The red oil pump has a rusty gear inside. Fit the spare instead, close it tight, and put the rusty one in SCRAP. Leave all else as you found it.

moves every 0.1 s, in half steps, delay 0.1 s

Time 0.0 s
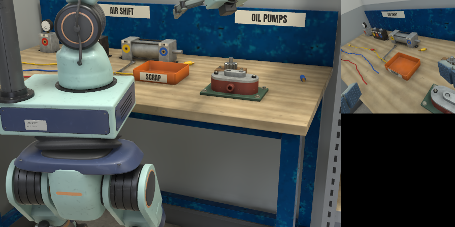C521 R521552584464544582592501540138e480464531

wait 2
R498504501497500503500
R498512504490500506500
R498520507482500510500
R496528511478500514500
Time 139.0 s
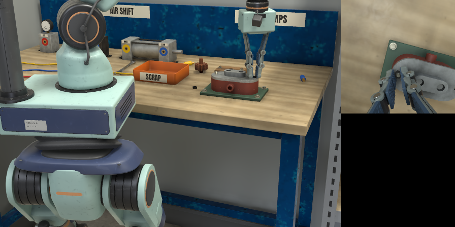C521 R563599597500600500402500519012e506482551

R501500504500610500500
R501500504500610500500
R503500503500608500500
R503500503500608500500
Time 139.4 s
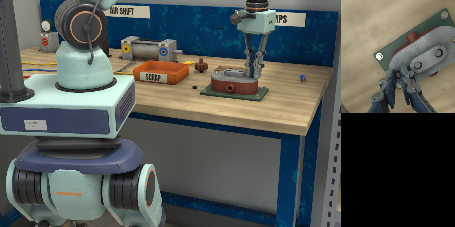C521 R563599597500600500439500579012e503481556

R503500503500610500500
R503500503500608500500
R503500503501608502500e488502520
R503500503501610502500
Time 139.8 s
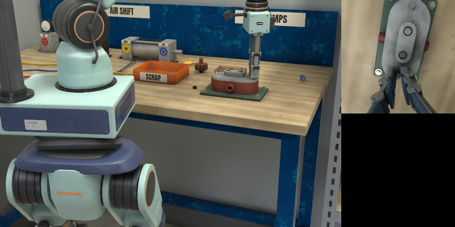C521 R563599597500600500527500596012e499480562

R503500503500610500500
R503500503500610500500
R504500502500608500500
R504500502500610500500
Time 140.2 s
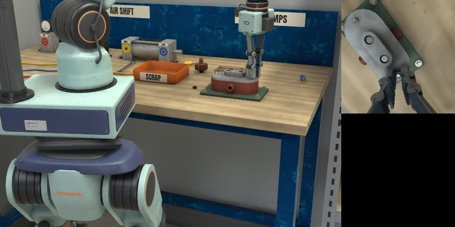C521 R563599597500600500584500554012e496481568

R504500502500608500500
R503500500500610500500e488506523
R503500500500586500500
R503500500500542500500
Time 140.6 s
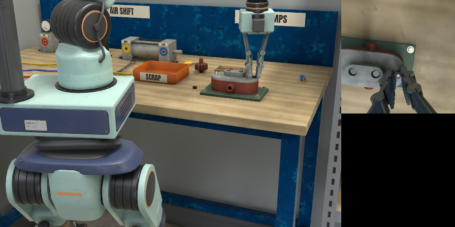C521 R563599597500600500599500484012e493482573

hold
hold
R503500500500504500510
R503500500500504500509
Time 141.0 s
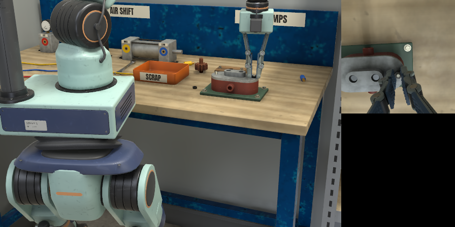C521 R563599598500600500598500480013e493482573

hold
R500502500
hold
hold
R500486500
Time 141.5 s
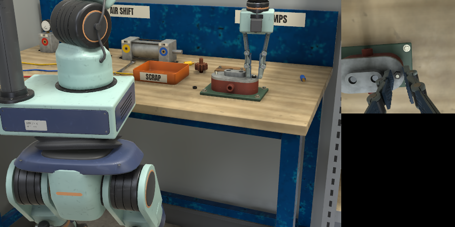C521 R563599598500600500598500478021e493483574

R496474501500496500500
R482470507502478499500
R463474516500454500500
R443482525499428498500
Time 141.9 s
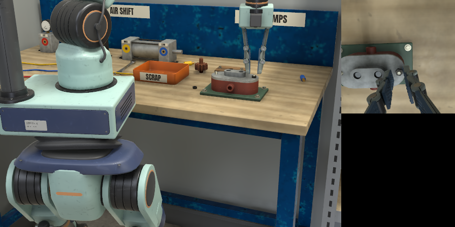C521 R559593599500600500600500496021e489479571

R429494531499408498500
R422498535500398500500
R419500535500396500500
R418500536500396500500
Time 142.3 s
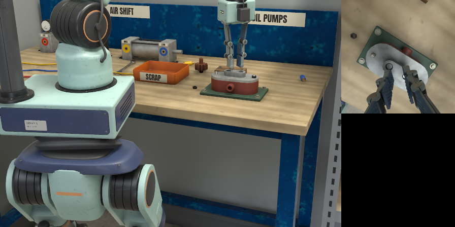C521 R545592606501600500582499557021e482473567

R416500537498394501500
R419502535498396501500
R422510535500396500500
R441528526500404500500e506500498
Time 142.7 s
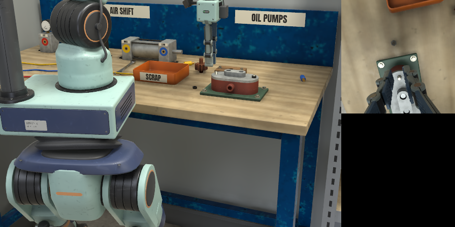C521 R525593615501600500506500600021e477470565

R459548517501410502500
R480554507500424503500
R493550504500440500500
R498540501500460500500
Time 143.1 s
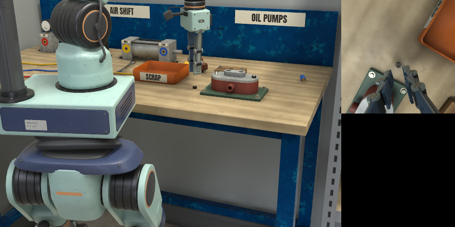C521 R519603617500600500454500589021e483473567

R502528499501476502500
R502514499501488502500
R500504500500496500500
hold
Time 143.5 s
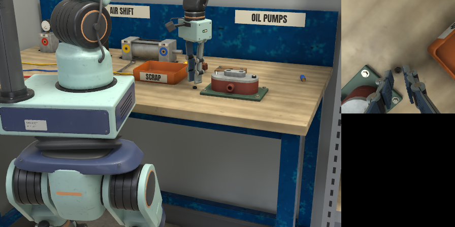C521 R520608617499600500440500580021e485475568

hold
R502512499
R501524502
R500526503
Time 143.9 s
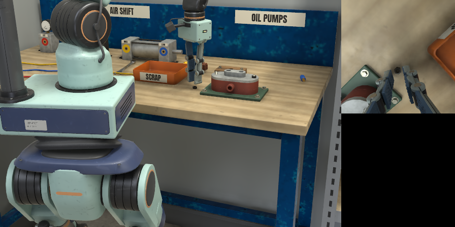C521 R519610617500600500440500580021e486476569

R501518502
R499510498
hold
R500500500
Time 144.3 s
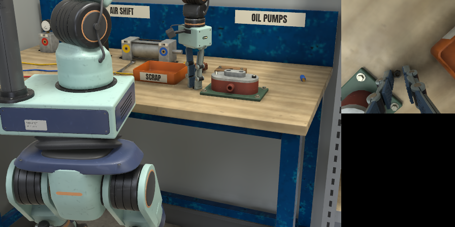C521 R520613618500600500440500580021e487477571

hold
R500500500500500500479
hold
hold
hold
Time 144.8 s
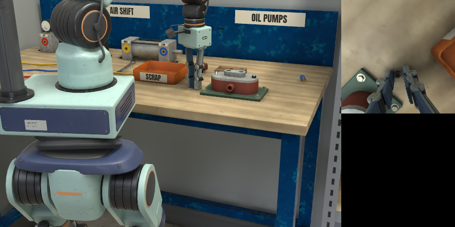C521 R519613617500600500440500580013e487477571

hold
hold
hold
hold
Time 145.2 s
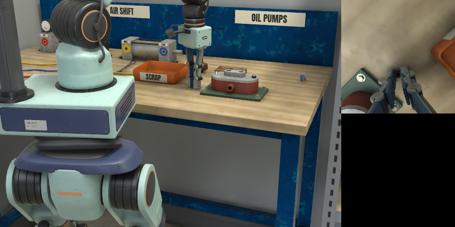C521 R519613618500600500440500580012e487477571

R500488500
R501474502500492500500
R500464500500458500500
R500458500500424500500
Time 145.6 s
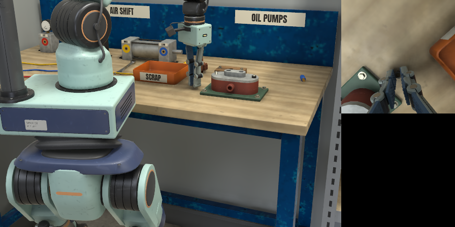C521 R520610618500600500434500576012e486475568

R500452500500408500500
R502452499500404500500
R507454496500402500500
R516458491500402500500
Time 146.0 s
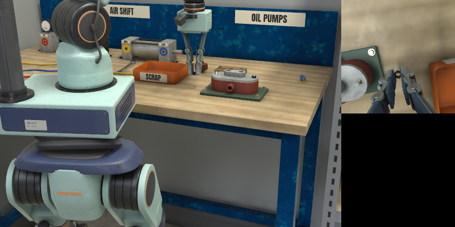C521 R520598617500600500400500506012e486471560

R529466488502400499500
R538478483502400499500e530504464
R541490481500402500500
R543498479500404500500
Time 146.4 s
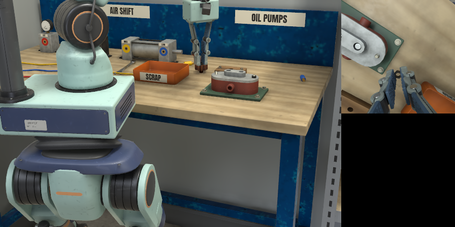C521 R528593614500600500423500436012e492472552

R541502481500408500500
R535506483502420499500
R525510489502446499500
R512512495500472497500
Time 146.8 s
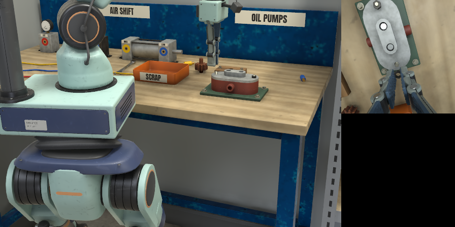C521 R535594610500600500470500405012e498475547

R502508499
R499504498
hold
hold
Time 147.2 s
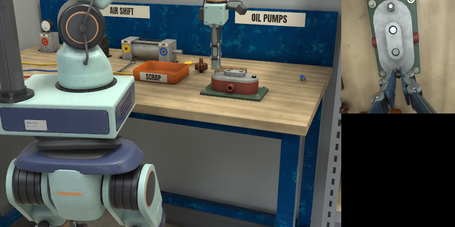C521 R536595610501600500474500403012e499475547

R501506502
R501510502
R501514502
R500512500
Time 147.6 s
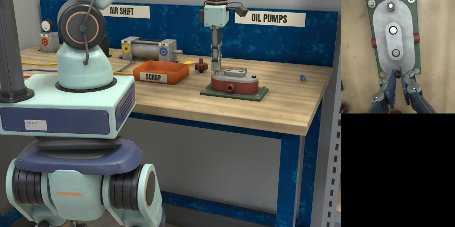C521 R536597610500600500474500403012e500476548

R500512500
R500512500
R501510502
hold
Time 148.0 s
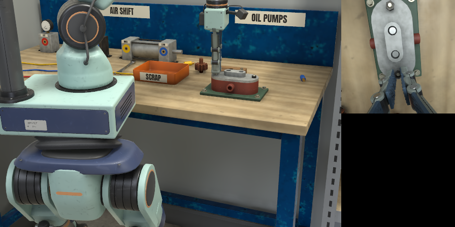C521 R536598610501600500474500403012e500476549

hold
R501506502501548502500
R501506502500596503500
R500508503500614503500
R500508503500614500500
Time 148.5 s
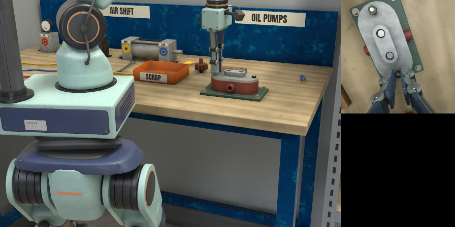C521 R536598610500600500434500425012e497475552

R501508502498614501500
R501508502500616503500e486498520
R501506502500616500500e486498520
R501506502500614500500
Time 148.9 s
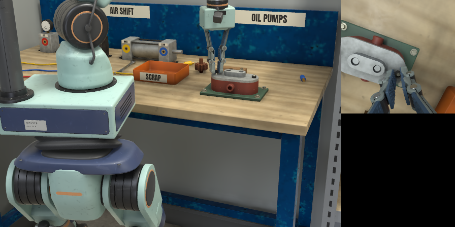C521 R536598610500600500400500502012e492474557

R501506502500614503500
R503506503500616503500
R503506503500616500500
R501506502500616500500
